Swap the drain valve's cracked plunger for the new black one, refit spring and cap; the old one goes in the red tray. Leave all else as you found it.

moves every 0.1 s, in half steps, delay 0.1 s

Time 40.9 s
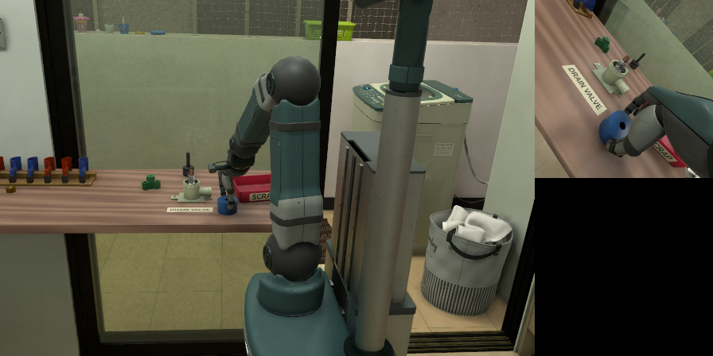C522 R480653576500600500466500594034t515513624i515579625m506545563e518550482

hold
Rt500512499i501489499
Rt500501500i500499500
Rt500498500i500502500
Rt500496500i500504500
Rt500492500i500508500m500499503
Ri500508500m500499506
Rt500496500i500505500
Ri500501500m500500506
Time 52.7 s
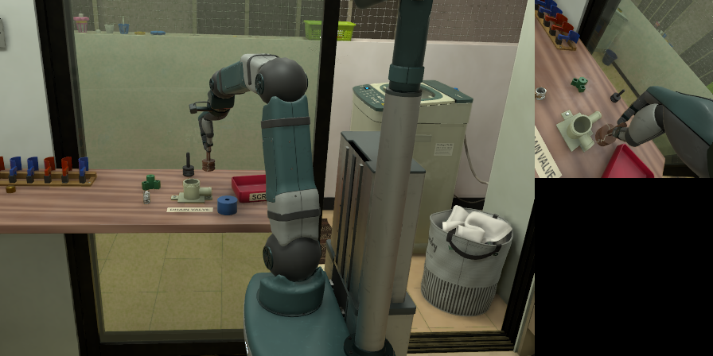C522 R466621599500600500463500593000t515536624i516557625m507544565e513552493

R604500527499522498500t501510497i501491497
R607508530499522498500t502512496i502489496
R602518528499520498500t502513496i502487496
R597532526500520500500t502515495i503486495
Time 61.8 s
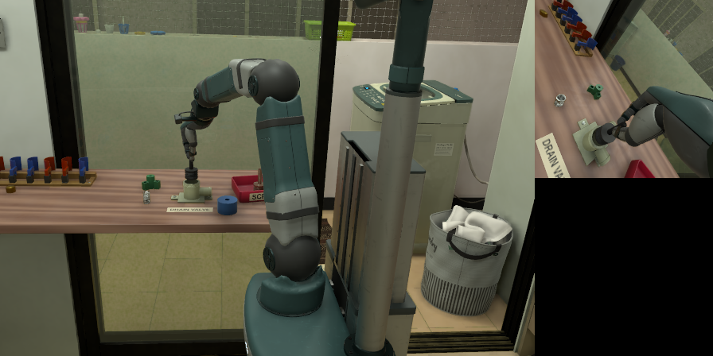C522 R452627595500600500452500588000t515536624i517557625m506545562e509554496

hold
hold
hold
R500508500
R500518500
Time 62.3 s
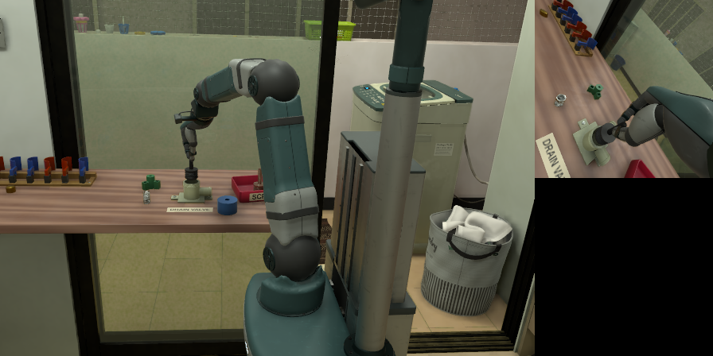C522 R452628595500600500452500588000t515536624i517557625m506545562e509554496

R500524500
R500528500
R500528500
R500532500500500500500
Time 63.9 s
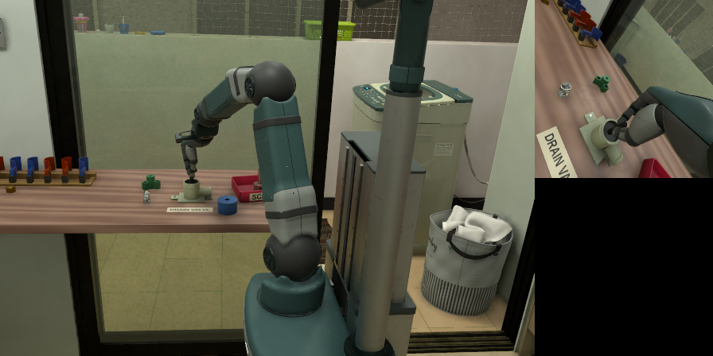C522 R452640595500600500452500588001t515535624i516558625m506545562e507555499

Rt500489500i500512500m500500502
Rt500485500i499516500m500499507
Rt500489501i499511501m500499505
Rm500500506
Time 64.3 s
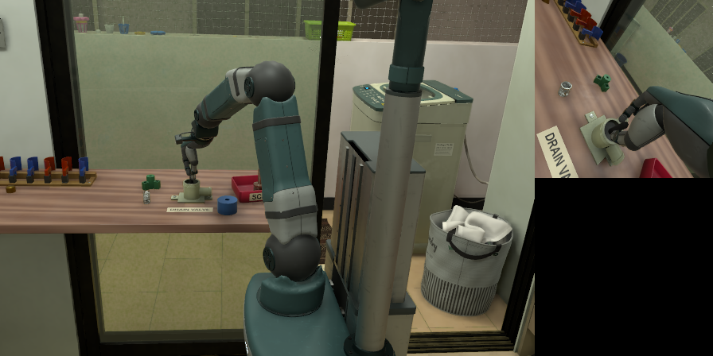C522 R452641595500600500452500588018t515524624i516570625m506544566e507555500

Rt500499500m500500506
hold
R500494500m500500504
R500482500
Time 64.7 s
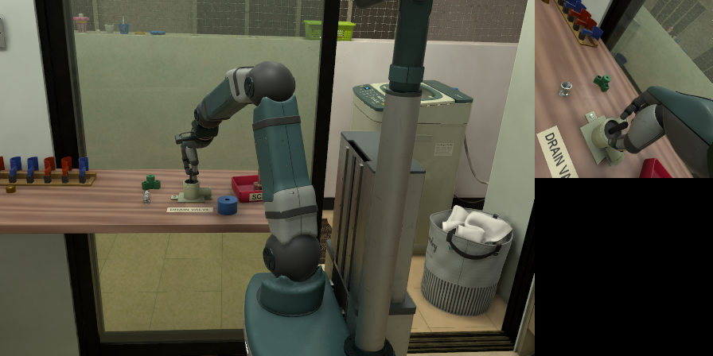C522 R452641595500600500452500588022t515521624i515573625m507544572e507555500

R495464498
R487448494500498500500
R469450489500494500500
R442468480500488500500
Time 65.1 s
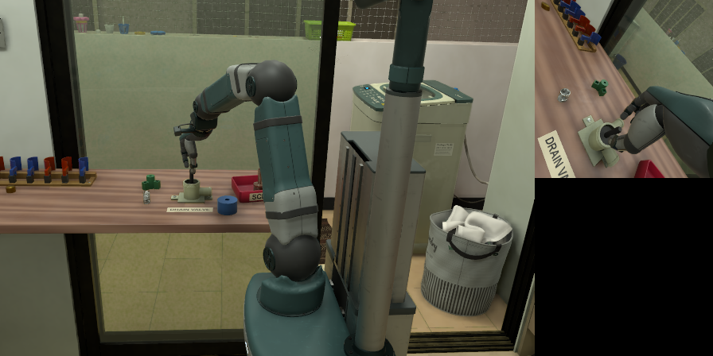C522 R450634595500600500452500588022t515521624i515573625m507544574e508554497

R422486473500484500500
R412498469500482500500
R412512469500482500500
R417530471500484500500
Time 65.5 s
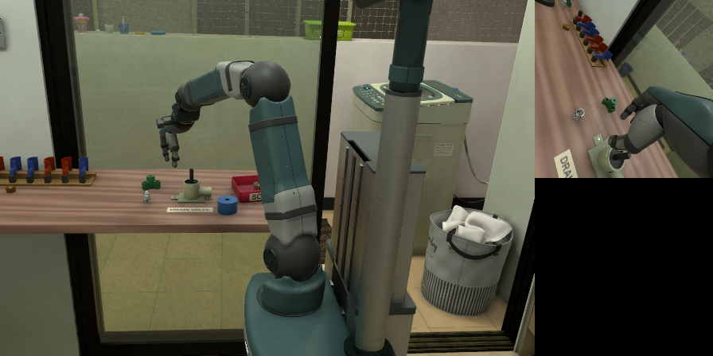C522 R436629590500600500442500582022t515521624i515573626m507544574e504555498

R432550476500488500500
R454564482501492502500
R476560488
R489544494
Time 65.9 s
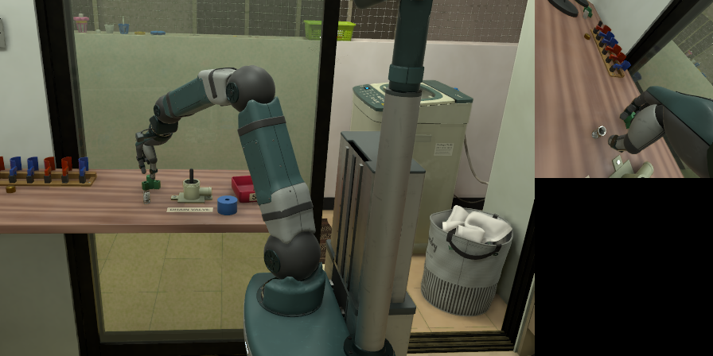C522 R421641585500600500435500576022t515521624i515573626m507544574e496559502

R497526497
R497510499500500500500
hold
R500500500
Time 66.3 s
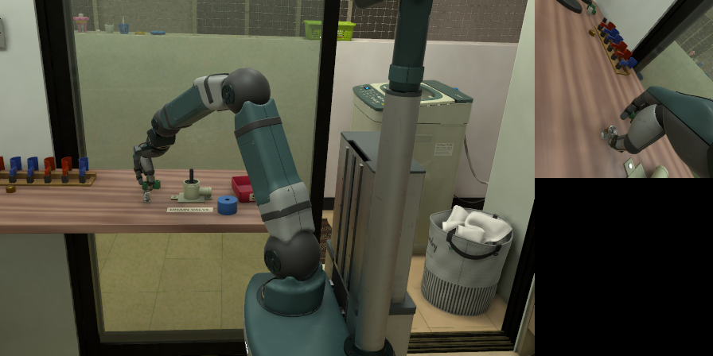C522 R420646584500600500435500576022t515521624i515573626m507544574e495560503

hold
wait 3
R500512500
R500526500
R501534502
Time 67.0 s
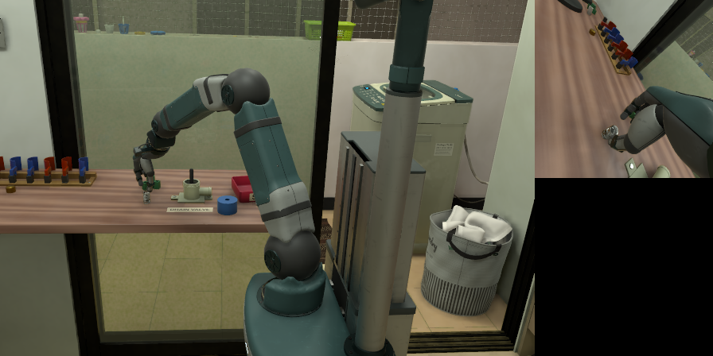C522 R420649584500600500435500576022t515521624i515573626m507544574e495560504

R503530501
R502518499
hold
hold
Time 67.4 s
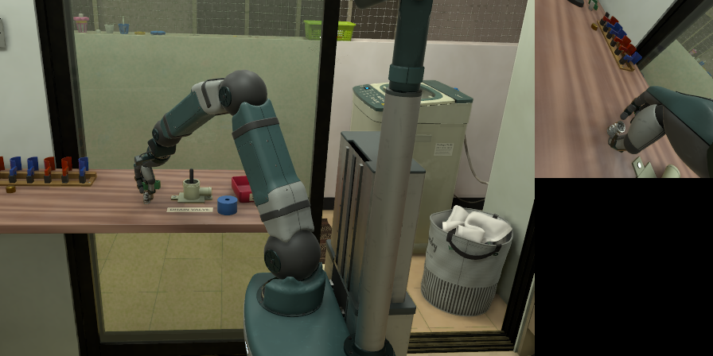C522 R420653584500600500435500576022t515521624i515573626m507544574e494561505

hold
Rt500511500i500488500
hold
Rt500511500i500488500
Rt500503500
Rt500500499i500497499
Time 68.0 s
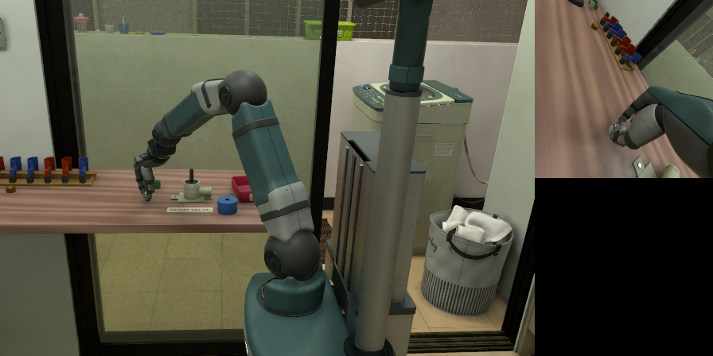C522 R420653584500600500435500576008t515530625i515563626m507544574e494561505

Rt500504498i501493497m500500499
Rt501509497i502490496m500500497
Rt501510497
R500494500t501510498m500500497
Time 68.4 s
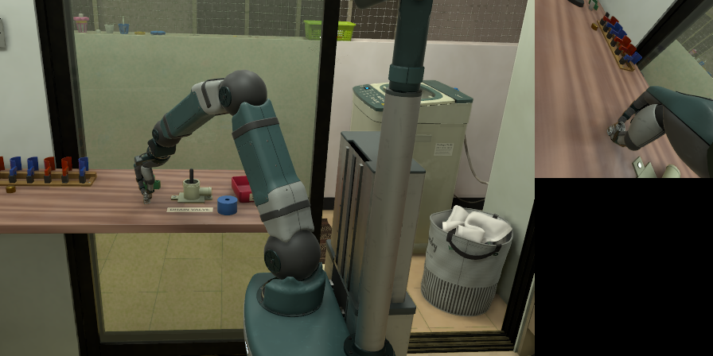C522 R420653584500600500435500576008t515529624i516560625m507544573e494561505

R500482500i501492498m500500497
R500462500m500500497
R500442500m500500497
R500430500
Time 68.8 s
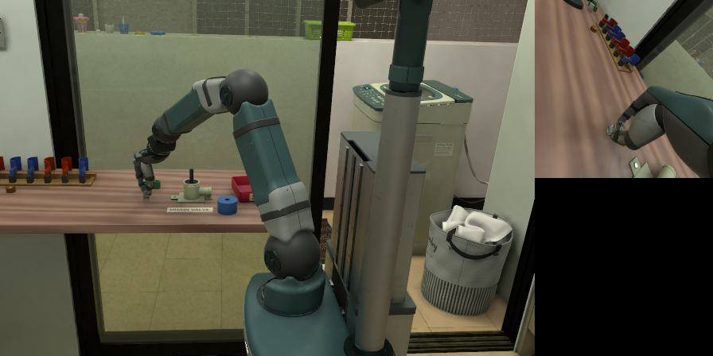C522 R420647584500600500435500576007t515530624i516561625m507544569e496559503

R504426500m500500497
R513426506500502500500
R526428511500506500500
R543440515497508499500m500500497
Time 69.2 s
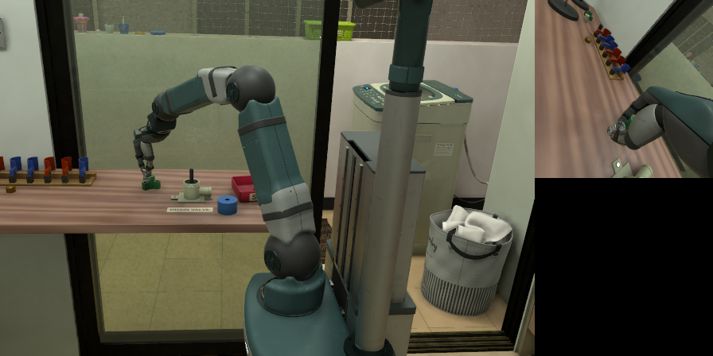C522 R422633585500600501435499576007t515530624i516561625m507544566e499557500

R560454521499512498500
R576472528500514500500
R586488530500516500500
R586502530500518500500
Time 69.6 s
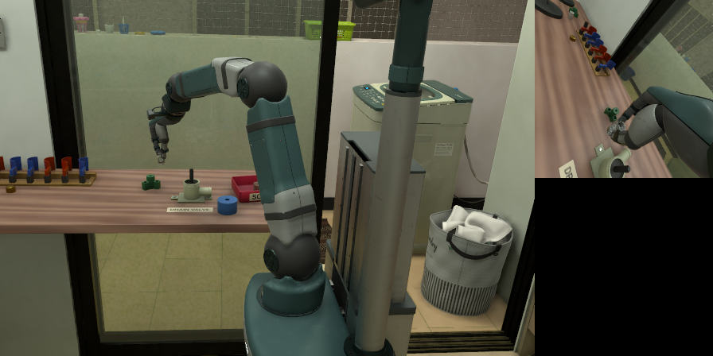C522 R434623589500600500442500581007t515530624i516561625m507544563e504555497

R581514530500516500500
R561520523500512500500
R534524514
R514520507499502498500
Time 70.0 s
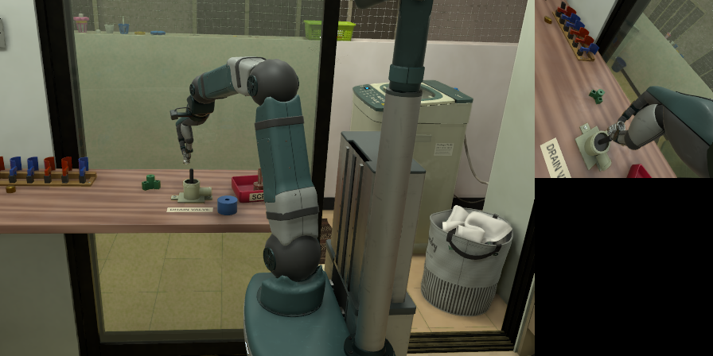C522 R450625595500600500452500588007t515530624i516561625m507544563e509553496

hold
R503502501
R502500499
hold
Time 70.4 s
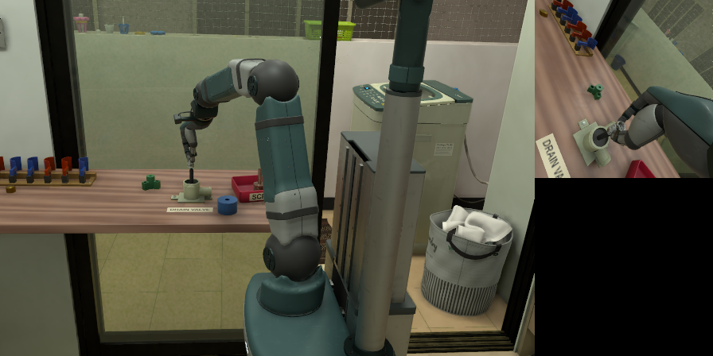C522 R451628595500600500453500588007t515530624i516561625m507544563e509554496

hold
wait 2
R500508500
R503518501
R503526501
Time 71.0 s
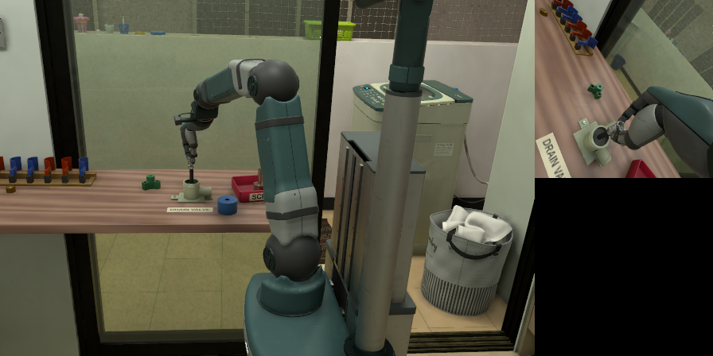C522 R452629595500600500453500588007t515530624i516561625m507544563e509554496

R500530500
R499532498
R500532500
R500532500
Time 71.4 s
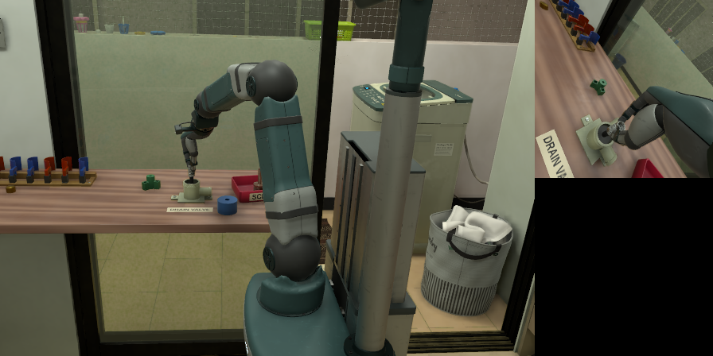C522 R452635595500600500453500588007t515530624i516561625m507544563e508554498

R500530500
R500526500
R500520500
R500512500t502509497m500501499
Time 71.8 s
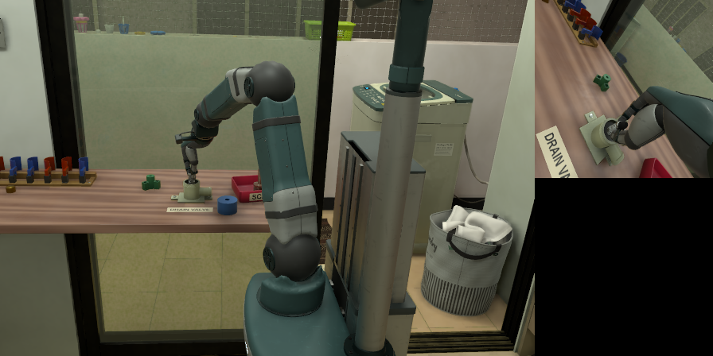C522 R452642596500600500453500588007t515530624i516561625m507544563e507555500

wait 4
Rt501504499i501495499
Rt499500500i500499500
Rt500498500i500502500
Rt500496500i500504500
Rt500489500i499513499m500500502
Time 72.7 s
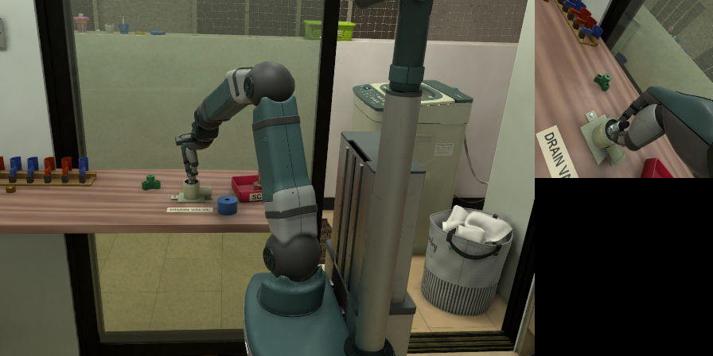C522 R452642596500600500453500588009t515529624i516562626m507545562e507555500

Rt500476500i500525499m500497504
Rt500476501i500526500m500498508
Rt500483500i500518500m500498508
Rt500493500m499500506
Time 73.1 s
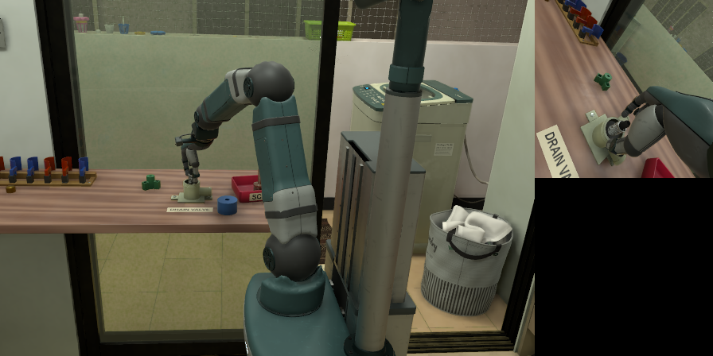C522 R452643595500600500453500588039t515510624i515584625m507543566e507555500

Rm499501504
hold
Rm500501502
R500494500m500500501
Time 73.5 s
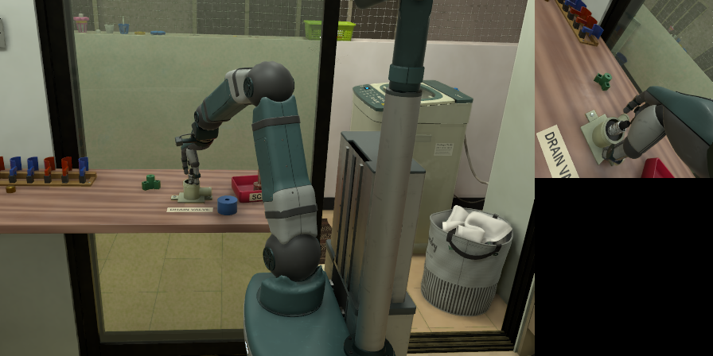C522 R452643596500600500453500588050t515503624i515591625m506544573e507555500

R500480500
R503460497
R507442495
R524442484500504500500
